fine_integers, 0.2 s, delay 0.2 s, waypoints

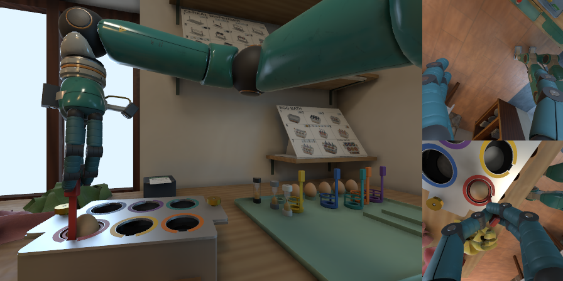R 488 -115 175, -12 7 -99, -99 1 12, 0, tips 0 -8 144, 12 -1 142, -12 10 147. L 246 470 242, 0 0 -100, 0 -100 0, 126, tips 0 75 145, 12 -74 147, -12 -74 147. Base. Head -46 0. Camera 167 -65 232, 70 -72 0, -72 -70 0
48789,-11484,17538,21711,-22080,-2093,0,0,-764,14446,1151,-130,14224,-1152,985,14688,24578,47032,24230,31404,-6,44,12610,0,7513,14545,1151,-7403,14656,-1151,-7404,14656,0,0,0,-8017,5

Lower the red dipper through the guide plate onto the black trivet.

48769,-11538,14934,21709,-22094,-2084,0,0,958,13532,1152,-878,13810,-1152,-1377,13472,24580,46996,24225,31413,-4,-8,12610,0,7514,14544,1152,-7403,14656,-1151,-7403,14656,-11,10,2,-8014,5
